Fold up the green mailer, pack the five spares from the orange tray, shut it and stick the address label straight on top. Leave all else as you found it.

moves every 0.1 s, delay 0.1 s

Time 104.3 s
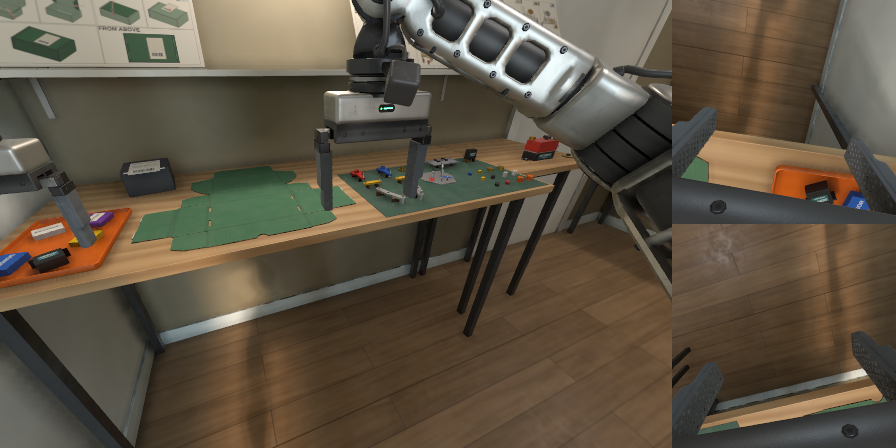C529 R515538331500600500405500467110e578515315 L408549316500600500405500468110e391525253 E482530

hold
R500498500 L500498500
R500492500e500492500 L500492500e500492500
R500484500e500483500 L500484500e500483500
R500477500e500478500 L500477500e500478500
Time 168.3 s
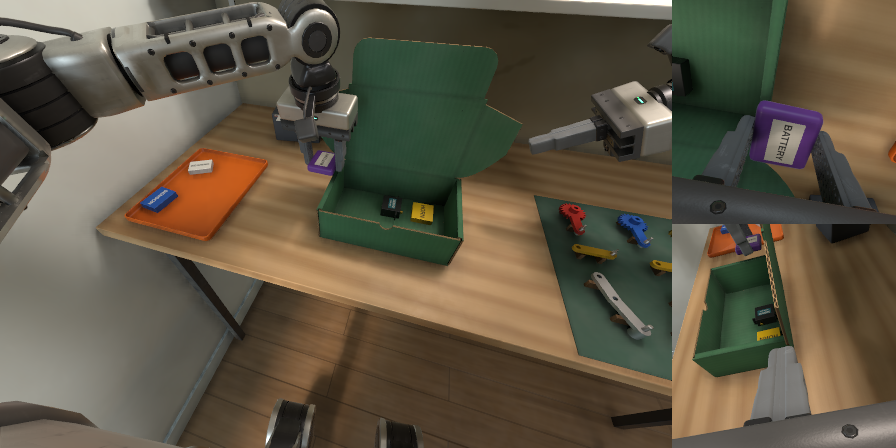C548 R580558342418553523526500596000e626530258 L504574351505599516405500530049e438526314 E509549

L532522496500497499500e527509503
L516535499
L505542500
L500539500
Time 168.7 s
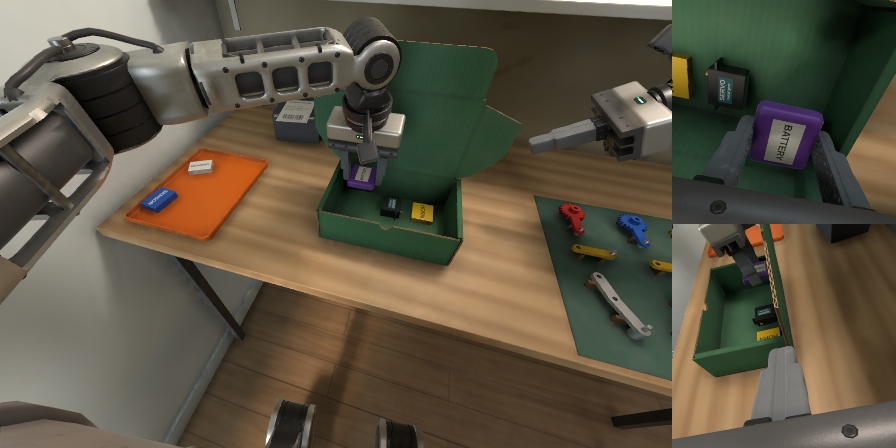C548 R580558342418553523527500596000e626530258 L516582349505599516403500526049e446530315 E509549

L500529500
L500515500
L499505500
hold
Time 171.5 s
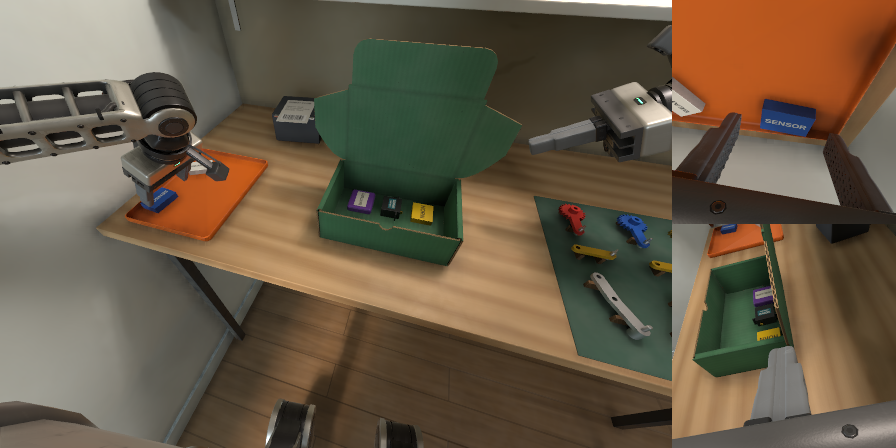C548 R580558342418553523527500596000e626530258 L418585346449583521461500408071e393530289 E509549

hold
hold
hold
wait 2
L494509504500502500500
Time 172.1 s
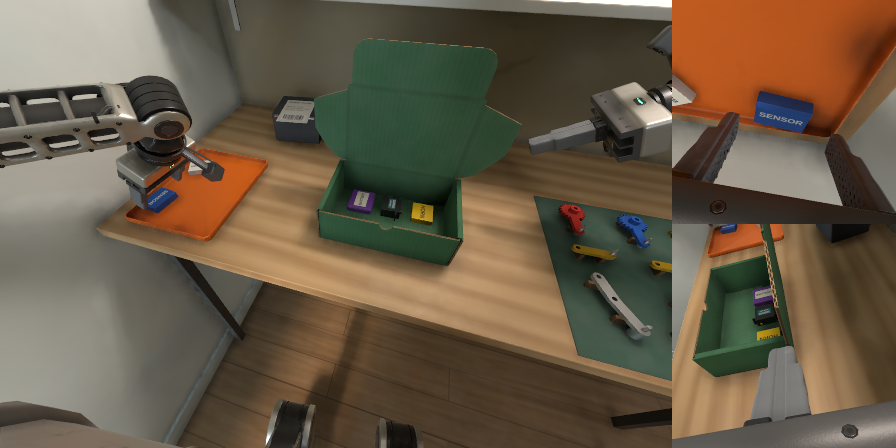C548 R580558342418553523527500596000e626530258 L417585346448583521463501407074e392530288 E509549

L488519508500503500500
L486522508
L488518506500501500500
L493510503
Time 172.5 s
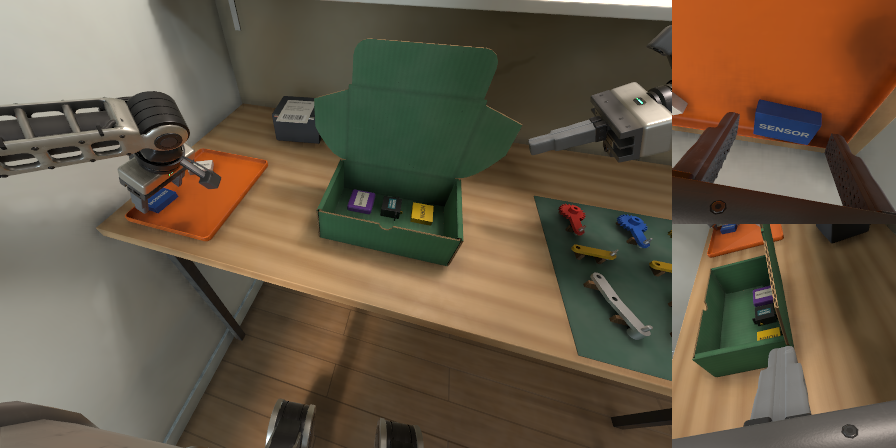C548 R580558342418553523527500596000e626530258 L413593349449583522460500408074e391533286 E509549

hold
L500500500
L500500500500500500465
hold
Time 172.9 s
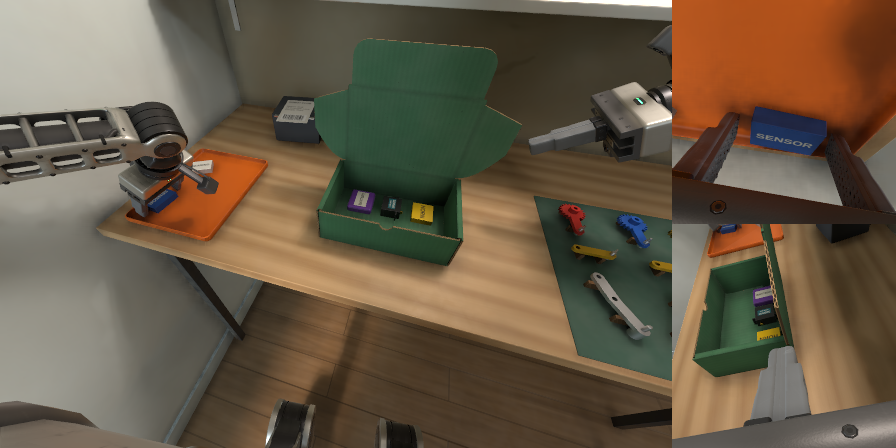C548 R580558342418553523527500596000e626530258 L411595349449583523460500408074e391533286 E509549

hold
hold
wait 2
L508484499499503500500
L519470497499506500500
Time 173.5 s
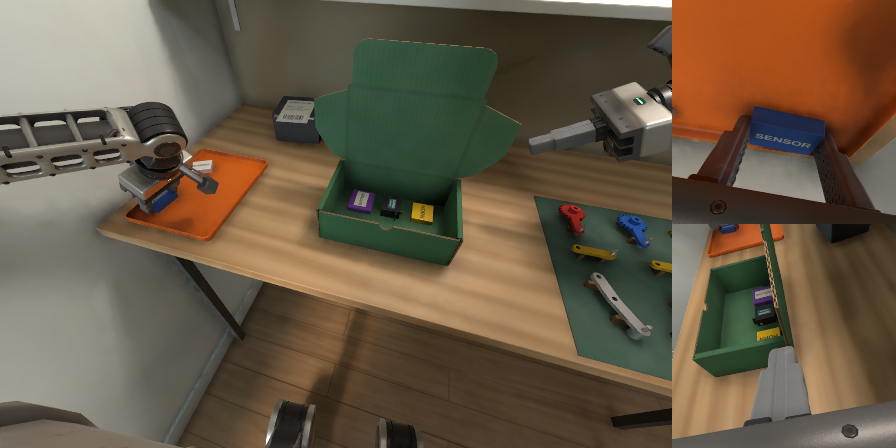C548 R580558342418553523527500596000e626530258 L412594349449583522459500409053e391532286 E509549

L536471494498511499500
L551481492496516498500e512492515
L560487490495520498500e517493520
L564490489495521498500e522495521
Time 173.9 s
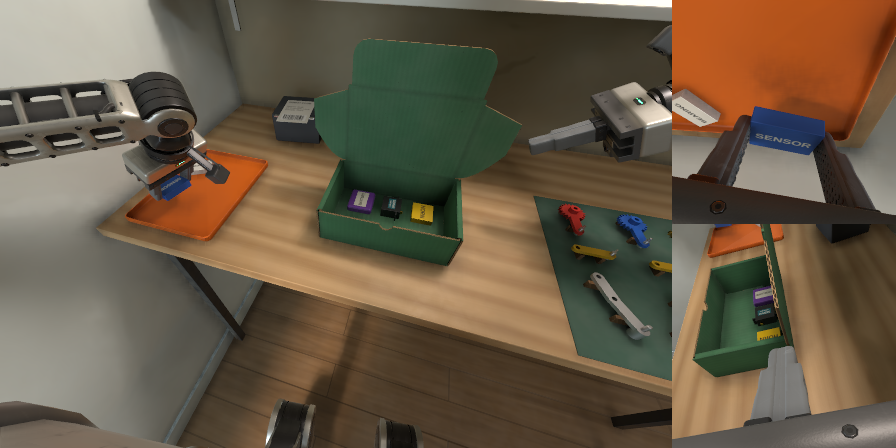C548 R580558342418553523527500596000e626530258 L430583347456585529442497419053e396529292 E509549

L565491488496521498500e525495523
L565490488496521498500e531495525
L566490488495522498500e532495524
L566490488495522497500e537494523
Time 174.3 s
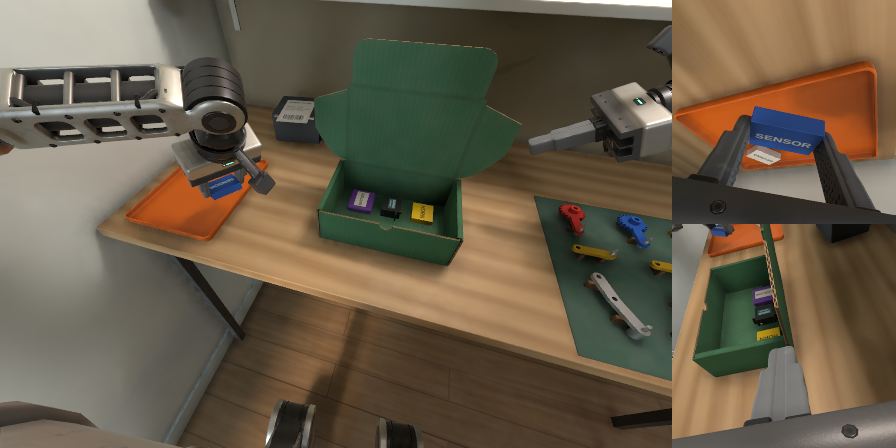C548 R580558342418553523527500596000e626530258 L455579342467588535421495438053e405527300 E509549

L566490488496521497500e538494521
L566491488496521498500e541494519
L566491487495522498500
L565492487495522497500
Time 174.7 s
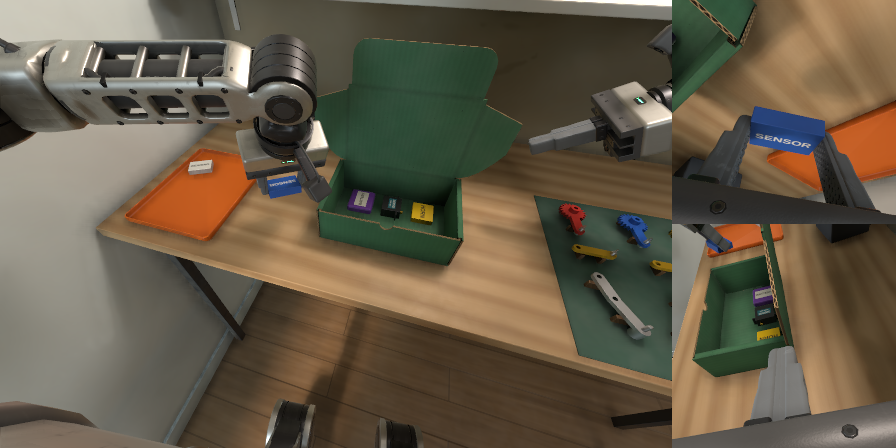C548 R580557342418553523527500596000e626530258 L487573337483591537404494472053e427523312 E509549

L566493487496521497500
L566496487496521498500
L565498487496521498500e548498504
L562500487496520497500e543500501
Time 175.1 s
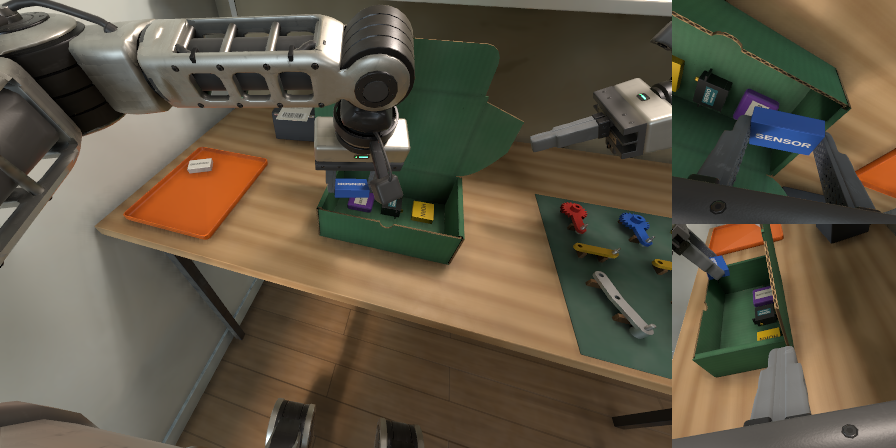C548 R580557342418553523527500596000e626529258 L516571331498594533400496504053e448523315 E509549

L550511490497516497500e534507499
L535524493498512498500e525513498
L517537497499506499500
L505542500
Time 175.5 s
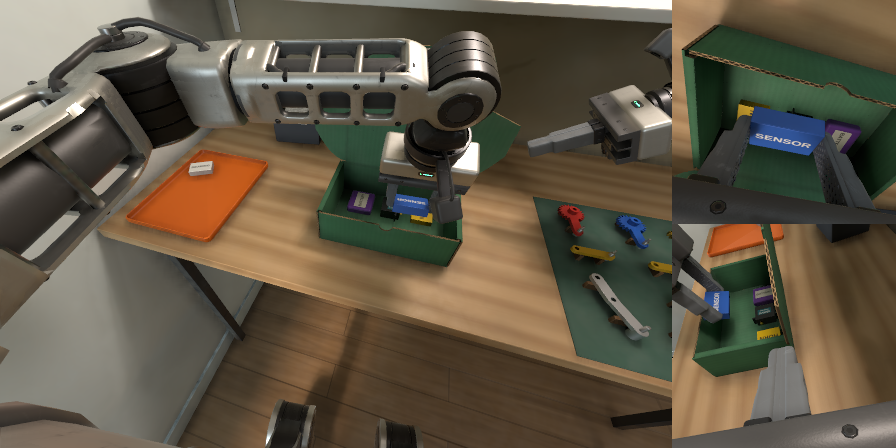C548 R580558342418553523527500596000e626530258 L536578327507596528403500526053e460529315 E509549

L500539501
L499530500
L499517500500500500500
hold
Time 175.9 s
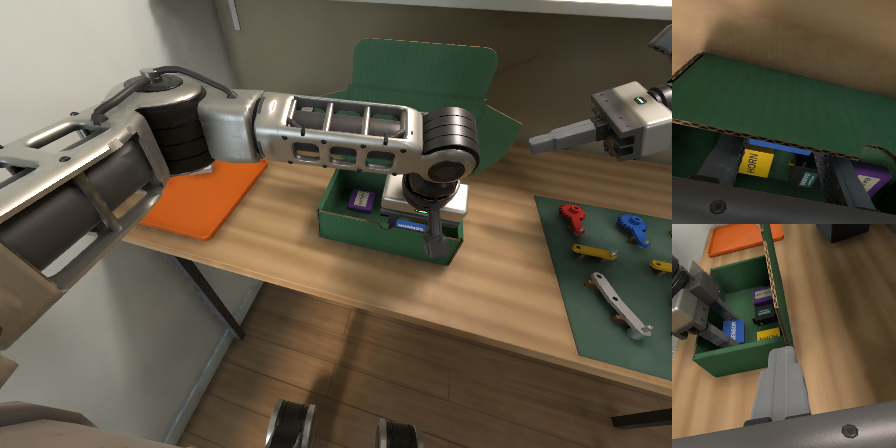C548 R580558342418553523527500596000e626530258 L536593327508596528403500526053e460536314 E509549

hold
hold
L499501500500500500515
L499501500500500500507
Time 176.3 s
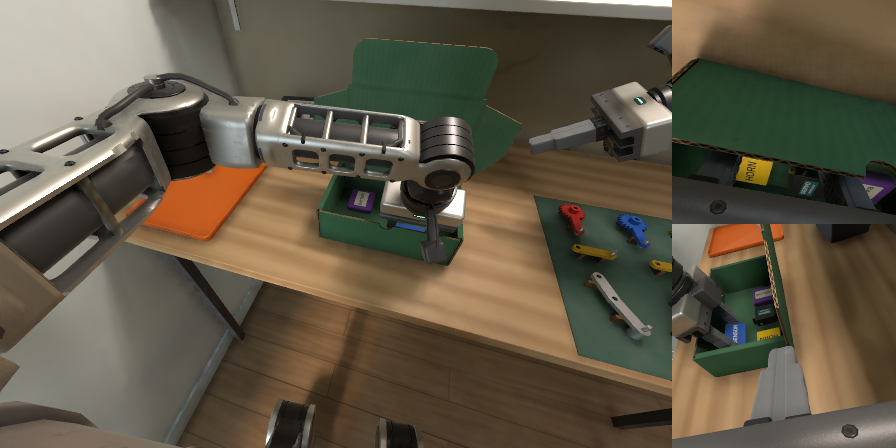C548 R580558342418553523527500596000e626530258 L536594327508596529404500526054e460536314 E509549

hold
hold
L500486501
L500461501e500476502
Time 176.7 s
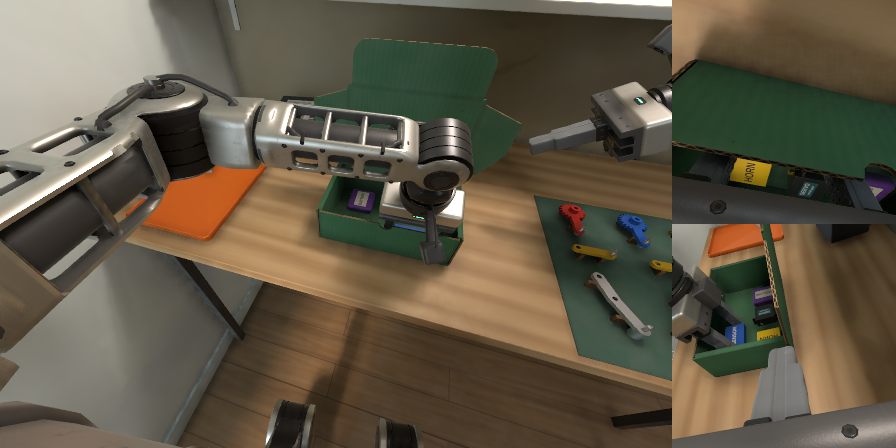C548 R580558342418553523527500596000e626530258 L536593327508596528404500526060e460536314 E509549

Re500499501 L495448502
L486453505499499501500
L472469512498496500500
L456488519498494500500
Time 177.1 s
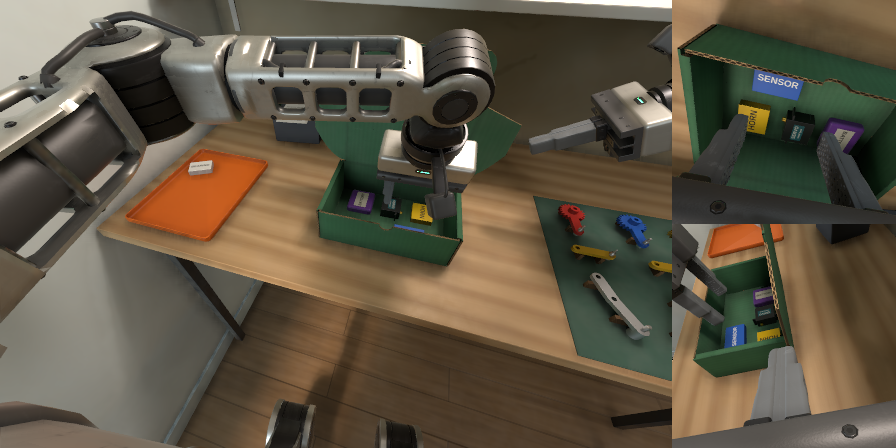C548 R580558342418553523526500596000e626530258 L532574329507596528403500525060e457525315 E509549

L445499525498493500500
L440505526498493500500
L439506526498493501500
L439507526498493501500
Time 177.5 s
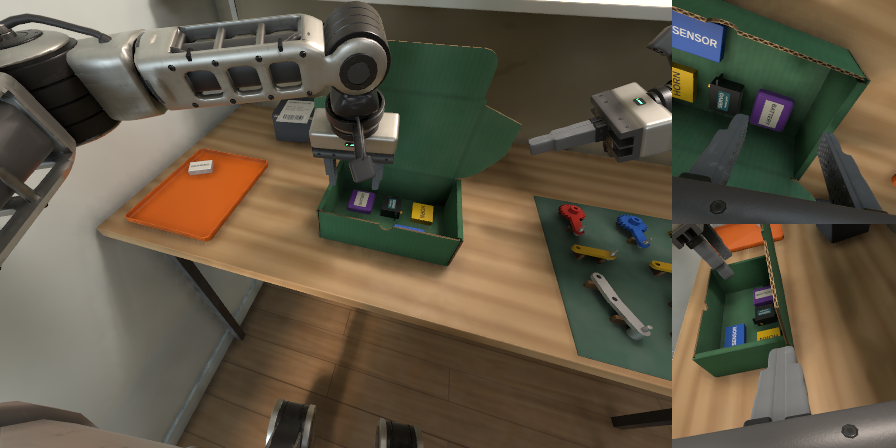C548 R580558342418553523527500596000e626530258 L508574339505596526401501515060e437526314 E509549

L440507526498493500500
L440508526498493500500e459504484
L439508526498492501500e464502483
L439508526498492501500e468502482
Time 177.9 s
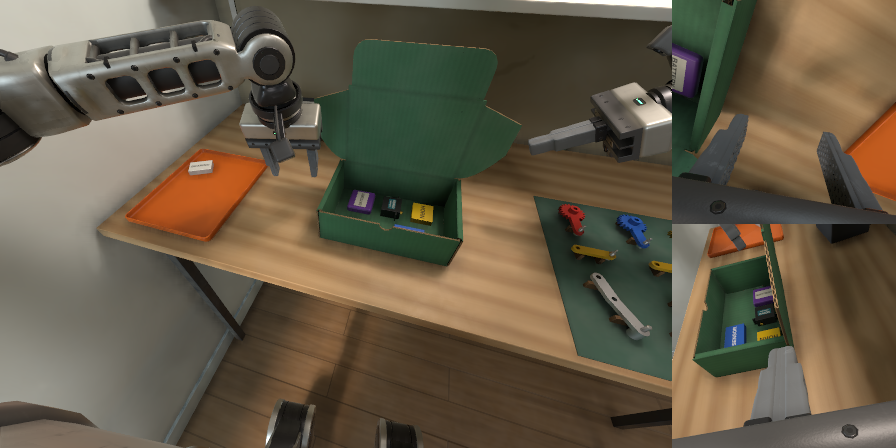C548 R580558342418553523527500596000e626530258 L477577352502597523400501502060e413529306 E509549

L440509526498493501503e473503483
L440509526499493501500e477503484
L440509526499492500500e482502487
L439509526498492500500
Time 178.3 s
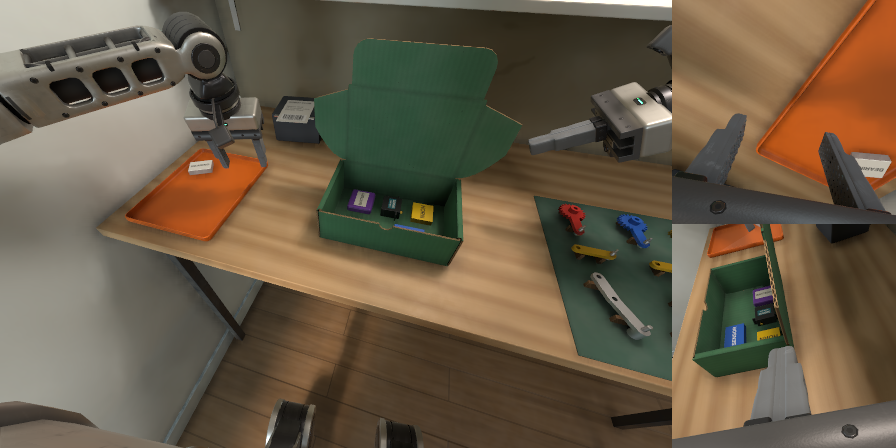C548 R580558342418553523527500596000e626530258 L454580362499598521400501493063e405530300 E509549

L439508526498493500500
L440509526498493501500
L454507520499494501500
L479503509
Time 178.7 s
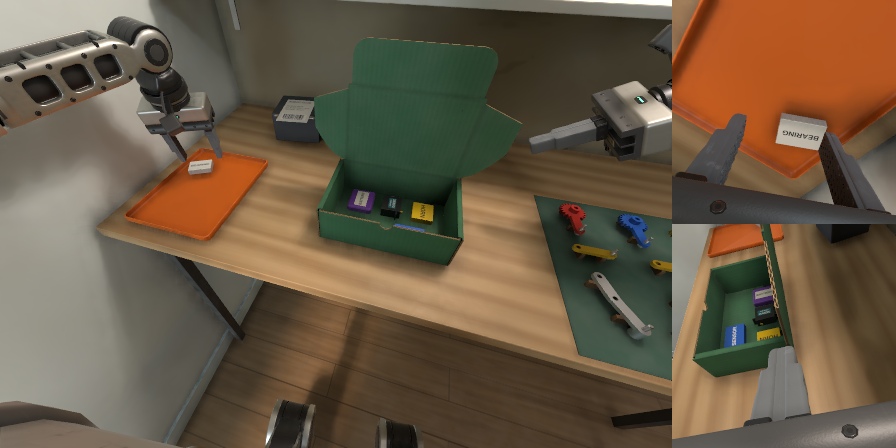C548 R580558342418553523527500596000e626530258 L428584372497599517402500482063e401531297 E509549

L496500502
hold
hold
hold
hold
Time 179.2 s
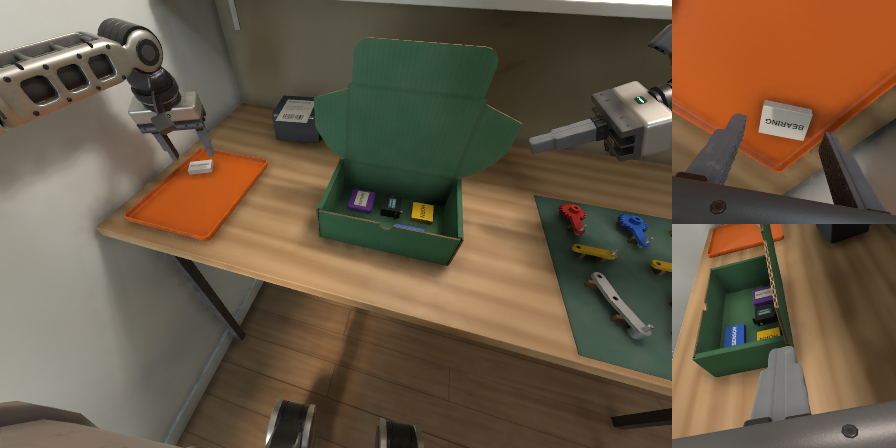C548 R580558342418553523527500596000e626530258 L425584374497598517402500481063e401531297 E509549

L501500501
hold
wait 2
L500511502500499500500
L500522504
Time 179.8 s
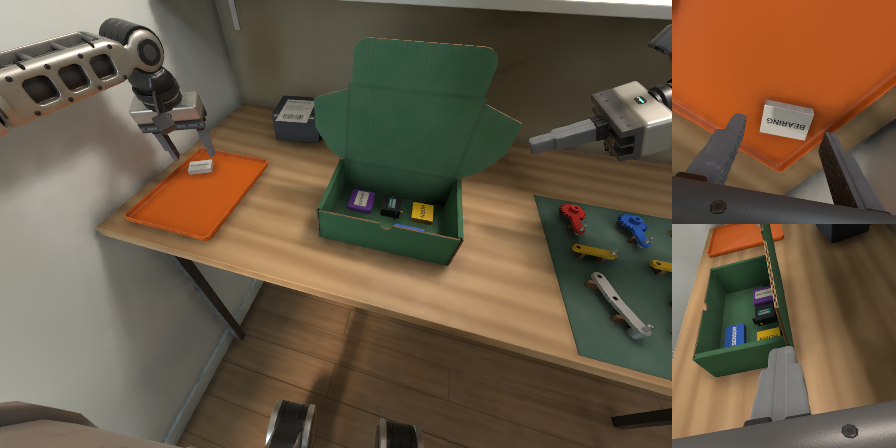C548 R580558342418553523527500596000e626530258 L425584374497598517402500481063e401531297 E509549

L499526505500499500500
L499522504
L500513502
L500504501
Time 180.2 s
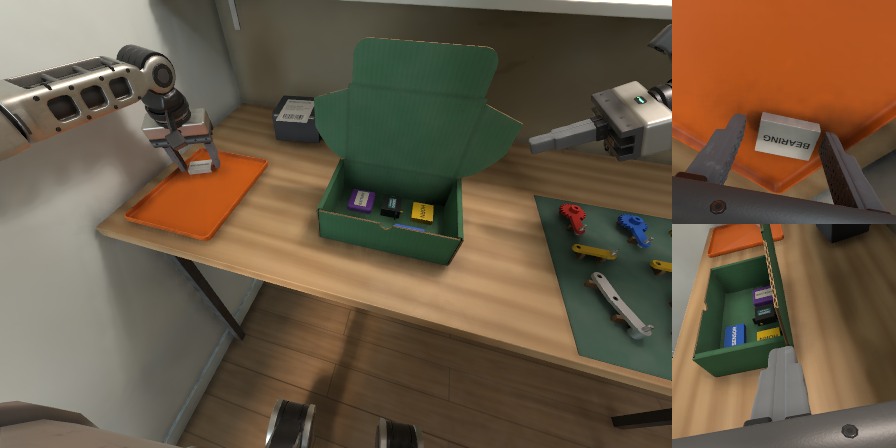C548 R580558342418553523527500596000e626530258 L425594376497598517402500479063e403535298 E509549

hold
L500500500500500500471
hold
L500500500
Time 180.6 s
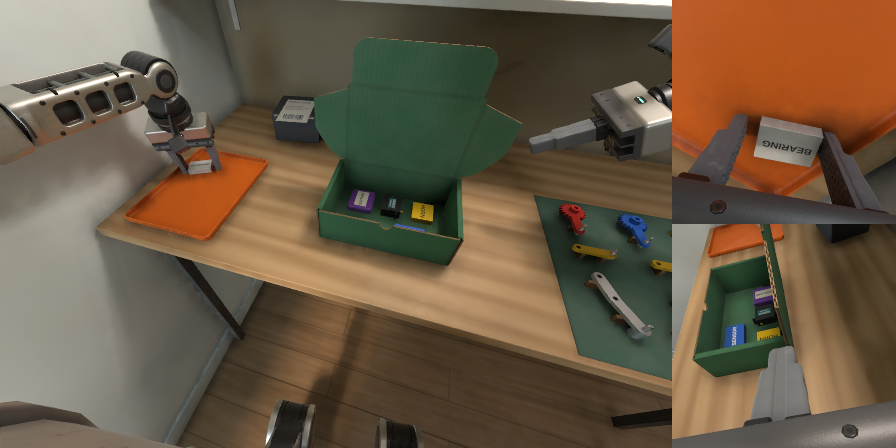C548 R580558342418553523527500596000e626530258 L425595376496598517402500479049e403536299 E509549

hold
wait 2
L506484497500501500500e499490501
L514470493500502500500
L528471485500504500500
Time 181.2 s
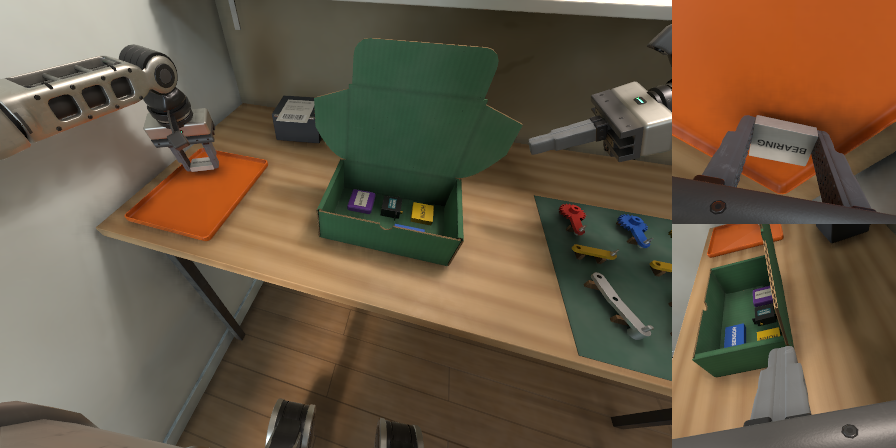C548 R580558342418553523526500596000e626530258 L428589375497598517402500481049e402533298 E509549

L542481478499506500500
L551486475500508500500
L555488473500508500500e507494506
L555490472499508500500
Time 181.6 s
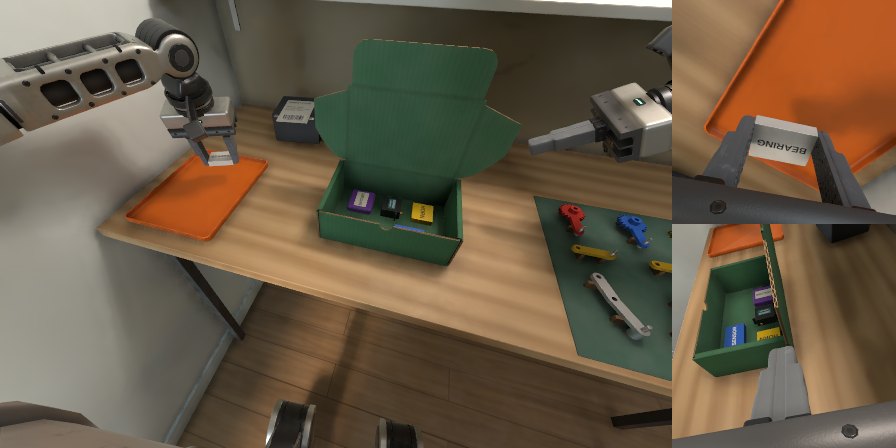C548 R580558342418553523527500596000e626530258 L446583366498598518401500490049e403531298 E509549

L555490472499509500500
L555489472500509499500
L555489472500508499500
Re501500500 L555490472499508500500e527493516
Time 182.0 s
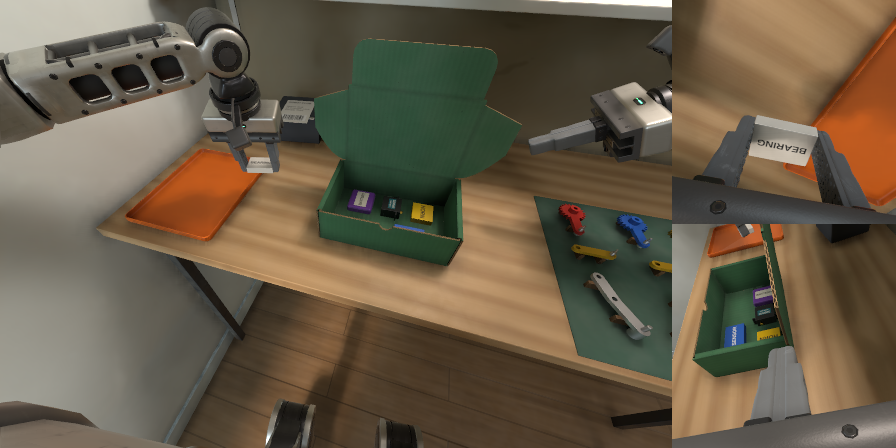C548 R580558342418553523527500596000e626530258 L470578354500598518400500502049e409530303 E509549

L555491472499509500500e531493516
L556491472500509500500e534493515
L555493472500508499500
L554496473500508499500
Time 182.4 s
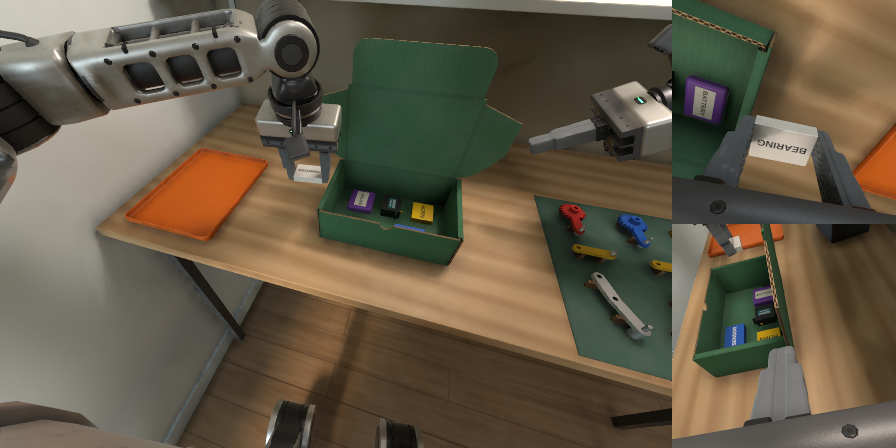C548 R580558342418553523527500596000e626529258 L494574341502598517401500515049e422526310 E509549

L551500475500508500500
L539512480500506500500
L525525487500504499500
L512536494500502499500
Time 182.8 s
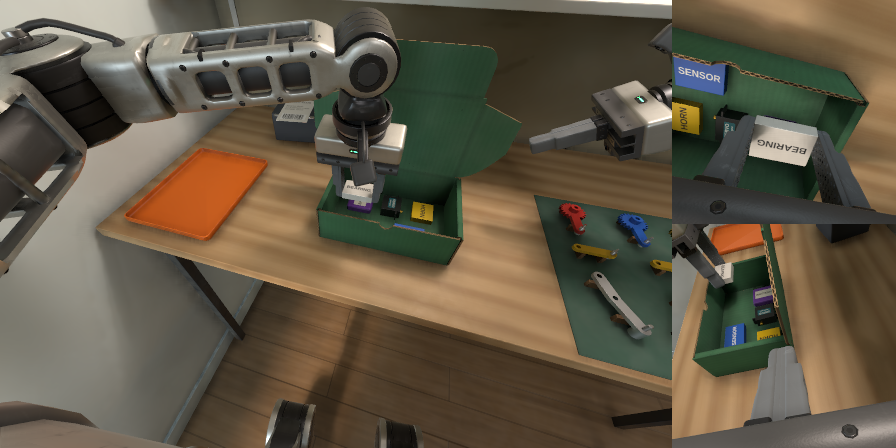C548 R580558342418553523527500596000e626529258 L514577332504598517403500525049e439527315 E509549

L503542498e503517500
L500537500e500515499
L499527501
L499515500
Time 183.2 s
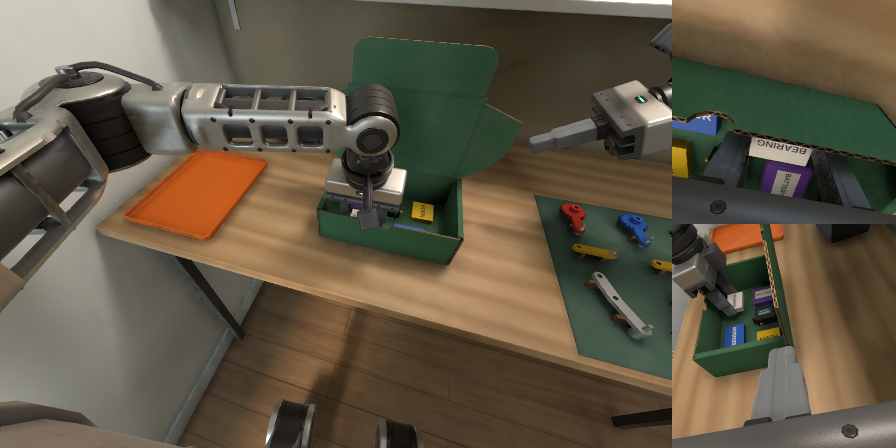C548 R580558342418553523527500596000e626530258 L516593331505598517404500526049e441535315 E509549

hold
hold
L500499500
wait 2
L500500500500500500514
